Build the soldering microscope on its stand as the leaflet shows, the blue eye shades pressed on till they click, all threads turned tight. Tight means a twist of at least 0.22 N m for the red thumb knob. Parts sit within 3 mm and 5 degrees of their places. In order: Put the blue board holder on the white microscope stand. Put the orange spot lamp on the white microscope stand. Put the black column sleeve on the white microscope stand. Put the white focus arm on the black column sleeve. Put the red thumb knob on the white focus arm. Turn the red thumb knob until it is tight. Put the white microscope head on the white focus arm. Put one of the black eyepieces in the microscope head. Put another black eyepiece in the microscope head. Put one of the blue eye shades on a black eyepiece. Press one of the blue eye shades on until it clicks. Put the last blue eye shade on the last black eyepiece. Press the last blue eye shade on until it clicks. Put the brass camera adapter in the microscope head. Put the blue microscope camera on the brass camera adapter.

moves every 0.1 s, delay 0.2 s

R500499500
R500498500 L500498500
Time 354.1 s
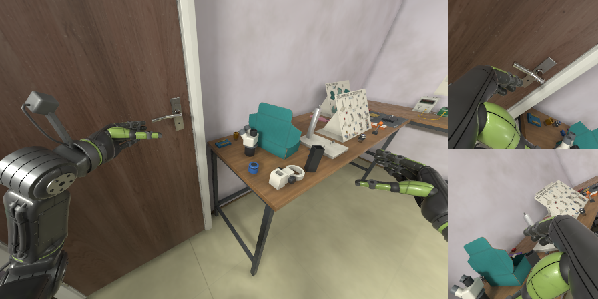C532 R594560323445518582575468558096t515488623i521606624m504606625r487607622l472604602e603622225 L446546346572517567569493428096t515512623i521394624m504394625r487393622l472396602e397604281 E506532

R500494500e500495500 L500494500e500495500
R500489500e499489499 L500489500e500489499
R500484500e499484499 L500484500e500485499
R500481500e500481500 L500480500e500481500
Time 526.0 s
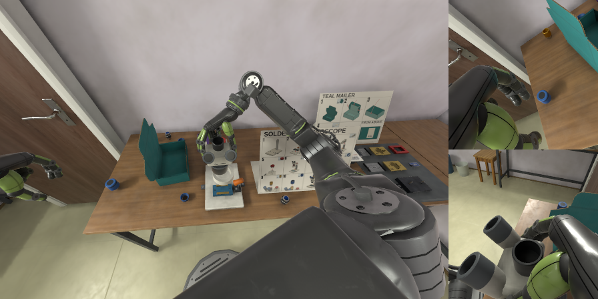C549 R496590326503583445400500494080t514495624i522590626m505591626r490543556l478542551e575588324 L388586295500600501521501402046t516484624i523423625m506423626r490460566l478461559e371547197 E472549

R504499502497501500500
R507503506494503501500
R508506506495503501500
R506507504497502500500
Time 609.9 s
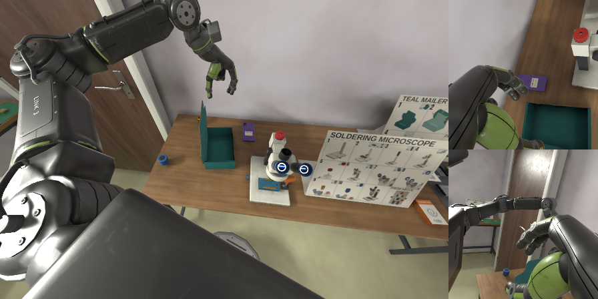C553 R564528265429571497443446562046t515516624i524577626m507577625r490540566l479539559e629566209 L495572364495598483422485439066t515494624i524413625m506413625r490460566l479461559e412539326 E526553

L474517535501475490500
L474517535501475490500
L474517535501476490500
L475517534502476490500
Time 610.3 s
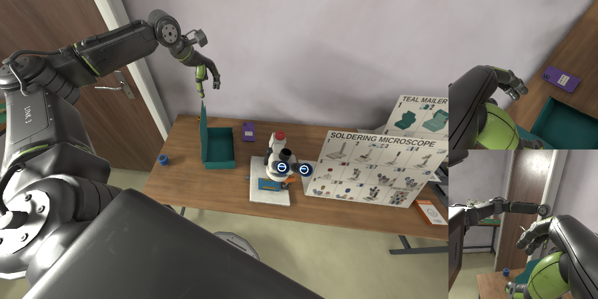C553 R564529265429571496443446562046t515516624i524577626m507577625r490540566l479539559e629566208 L484581381516597484448494415066t515494624i524413625m506413625r490460566l479461559e405544322 E526553

L475517534502475490500
L475517534501475490500
L475520534501476490500
L476525533502476490500
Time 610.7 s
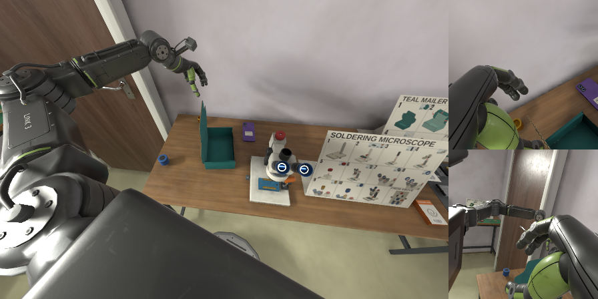C553 R564528265429571496443446562046t515516624i524577626m507577625r490540566l479539559e629566208 L473589398535594495484501401066t515494624i524413625m506413625r490460566l479461559e401548319 E526553

L478531531502478491500e506507506
L481538527501481492500
L486542521501484493500
L490548514501488495500
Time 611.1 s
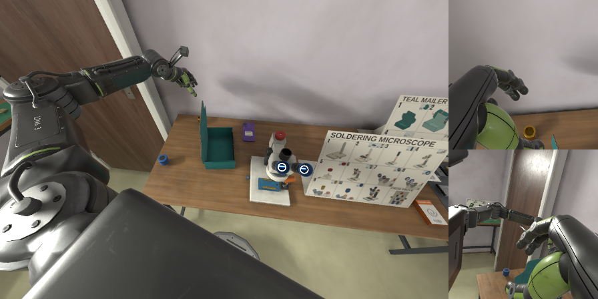C553 R564528265429571497443446562046t515516624i524577626m507577625r490540566l479539559e629566209 L463600413548587511519502402066t515494624i524413625m506413625r490460566l479461559e402552320 E526553

L494550508501493497500
L497551504501496499500
L499549501e516519507
L501543499500499500500
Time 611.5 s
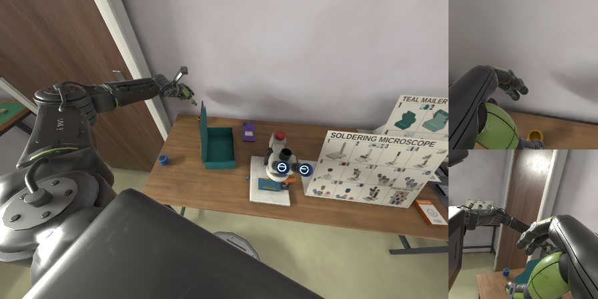C553 R564529265429571496443446562046t515516624i524577626m507577625r490540566l479539559e629566208 L458618420552583520536500407066t515494624i524413625m506413625r490460566l479461559e407559323 E526553

L501535499
L500527499
L500516499
L500506499
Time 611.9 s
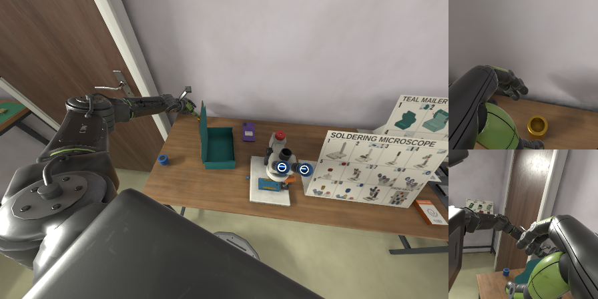C553 R564528264429571496443446562046t515516624i524577626m507577625r490540566l479539559e629566208 L457641421552583522538500408066t515494624i524413625m506413625r490460566l479461559e414567326 E526553

hold
hold
hold
hold
hold
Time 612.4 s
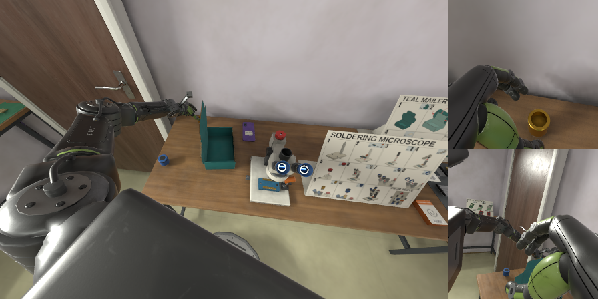C553 R564528264429571496443446562046t515516624i524577626m507577625r490540566l479539559e629566208 L457645421551583522539500408066t515494624i524413625m506413625r490460566l479461559e416570326 E526553

L501498498
hold
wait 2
L503506500t500494500i500505500m500505500
L506513501
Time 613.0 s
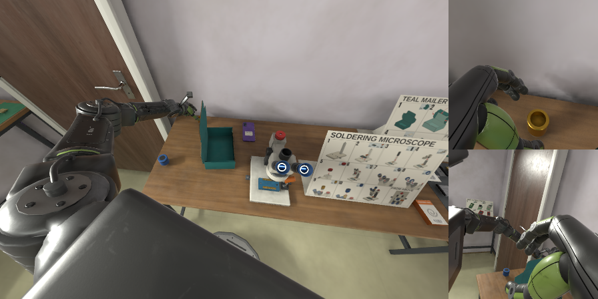C553 R564528264429571496443446562046t515516624i524577626m507577625r490540566l479539559e629566208 L457645421551583522539500408066t515494624i524413625m506413625r490460566l479461559e416570326 E526553

L508516502i500505500m500505500
L507516503501500500500t500496500i500505500m500505500
L507514502t500496500i500505500m500505500
L506510501t500496500i500505500m500505500
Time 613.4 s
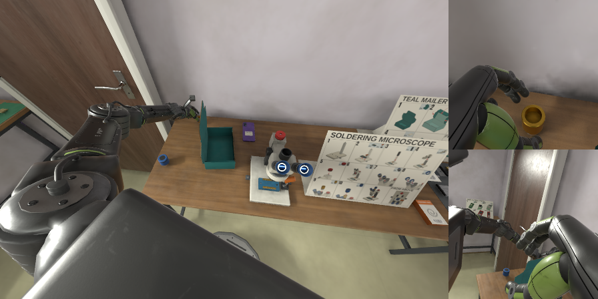C553 R564528265429571496443446562046t515516624i524577626m507577625r490540566l479539559e629566208 L460651422551583522539500408055t515488624i524418625m506418625r490460566l479461559e420574327 E526553

Lt500496500i500505500m500505500
L500500499t500496500i500505500m500505500
Lt500496500i500505500m500505500
Lt500496500i500505500m500505500
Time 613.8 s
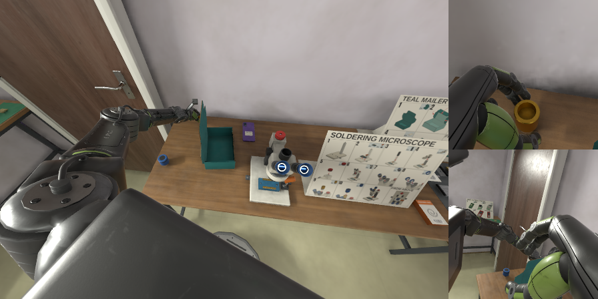C553 R564528264429571496443446562046t515516624i524577626m507577625r490540566l479539559e629566208 L462655423551583522539501408043t515483624i524425625m506425625r490460566l479461559e424577328 E526553

Lt500496500i500505500m500505500
Lt500496500i500505500m500505500
Lt500495500i500505500m500506500
Lt500498500i500501500m500501500
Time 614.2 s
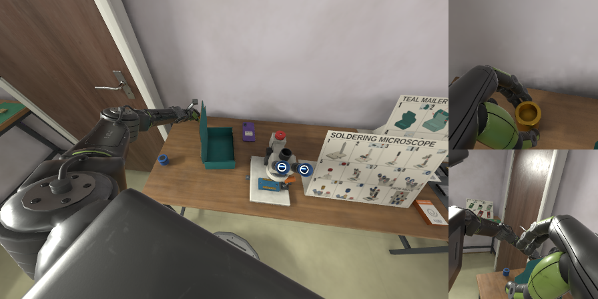C553 R564528264429571496443446562046t515516624i524577626m507577625r490540566l479539559e629566208 L462656423551583522539501408033t515479624i524431626m506431626r490460566l479461559e425577328 E526553

Lt501492498i499503499m500503498r500500499l500500499
Lt501485497i499506498m500506497r500500497l501500497
Lt501482496i499508498m500509497
Lt501483496i499508498r500500497l501499497
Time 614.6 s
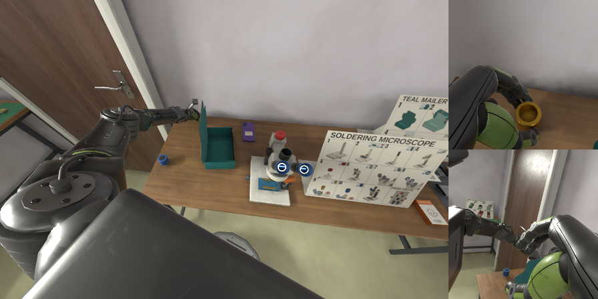C553 R564528264429571496443446562046t515516624i524577626m507577625r490540566l479539559e629566208 L462656423551583522539501408031t515478625i524432626m506432626r491460566l478461559e424577328 E526553

L500496499t501482496i499509498m500510497r499500497
L500486499l500500498
L500474499r500500497l500500498
L499461498e482476499
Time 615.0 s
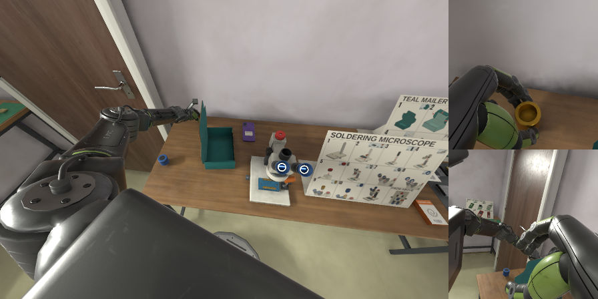C553 R564528264429571496443446562046t515516624i524577626m507577625r490540566l479539559e629566208 L462655423551583522538501408029t515477624i524433625m506433626r490460561l479460555e424577328 E526553

L499451497r500499497l500499498e480470499
L499446498
L500446498
L501445499t502482496r500499499l500499499
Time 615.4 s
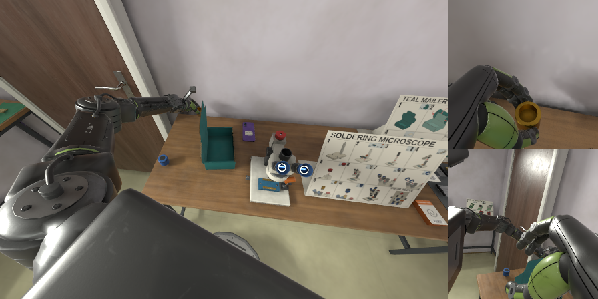C553 R564529264429571496443446562046t515516624i524577626m507577625r490540566l479539559e629566208 L461637423551583523539501408029t515477624i524434625m506433626r490459558l479460553e417568327 E526553

L501444499
L502445497500501500500
Re500501501 L504446494500502500500m499509497r499499499e492480496
L509447489500503500500e493481497
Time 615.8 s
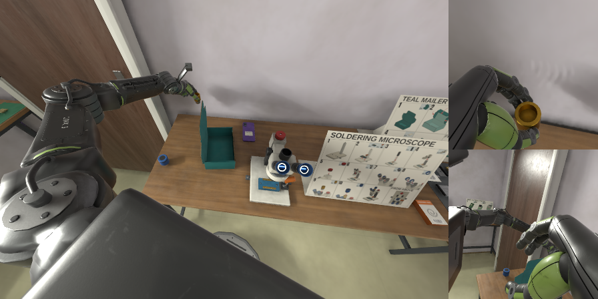C553 R564528264429571496443446562046t515516624i524577626m507577625r490540566l479539559e629566208 L462613423551583523539501408029t515477625i524434625m507433626r490458557l478458552e410558325 E526553

L514451483500505500500e493485495
L521460474500508500500
L527468468500510500500
L531479464499511500500
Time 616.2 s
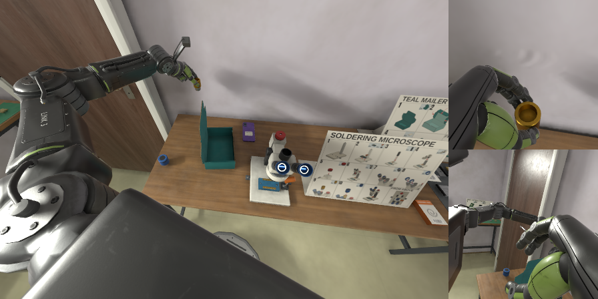C553 R564529264429571496443446562046t515516624i524577626m507577625r490540566l479539559e629567208 L467591417553583520533501406029t515477625i524434625m506433626r489458556l478458551e405550322 E526553

L534487461499511500500
L534493459500512500500
L534496459500513500500e498497498
L534498459500512500500e502495501
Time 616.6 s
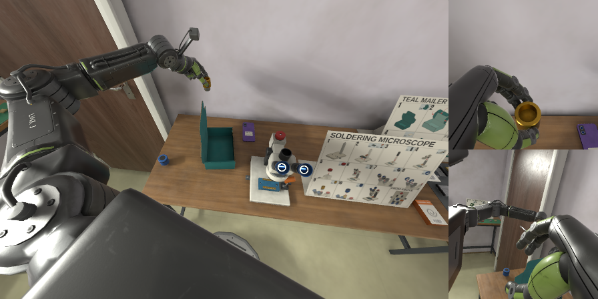C553 R564529265429571496443446562046t515516624i524577626m507577625r490540566l479539559e629567208 L481584401555583510517501402029t515477625i524434625m506433626r489458556l478458551e403548320 E526553

L535497459500512499500
L535497460499512500500
L535496460499512500500
L535497459500513500500
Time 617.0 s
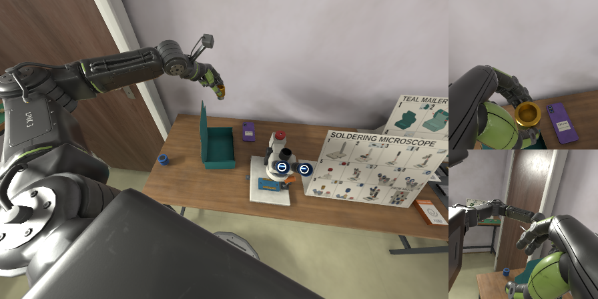C553 R564528265429571496443446562046t515516624i524577626m507577625r490540566l479539559e629566209 L497582383556583500499501400029t515477625i524434625m506433626r489458556l478458551e402547320 E526553

L535498459500513500500
L534497460499512500500
L534497460499512500500t503482496e518496512
L534497459500512499500e520495512
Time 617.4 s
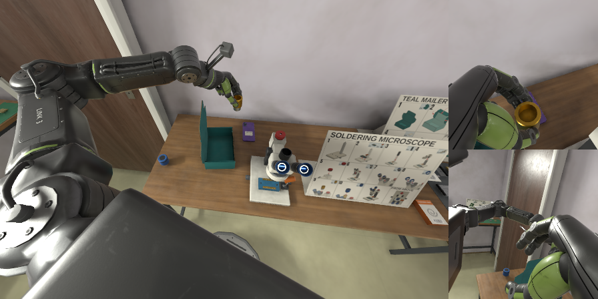C553 R564528265429571496443446562046t515516624i524577626m507577625r490540566l479539559e629566209 L513582365555583489480501402029t515477625i524434625m506433626r489458556l478458551e407547324 E526553

L534496460500512499500e524495513
L534497460500512500500e528496514
L534497460500512500500e529494513
L534498459500512500500
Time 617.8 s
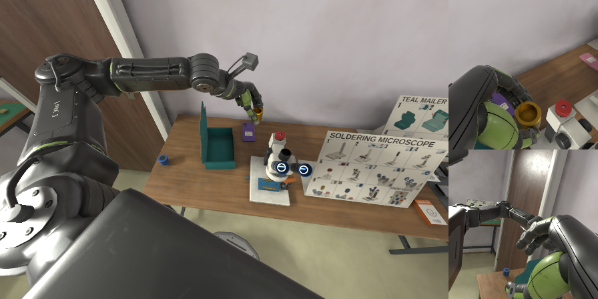C553 R564529265429571496443446562046t515516624i524577626m507577625r490540566l479539559e629567208 L529581347552583479462500407029t516477625i524434625m506433626r489458556l478458551e416546329 E526553

L534499460500512500500
L530502464500511499500
L524508470500509500500
L515513480500506500500
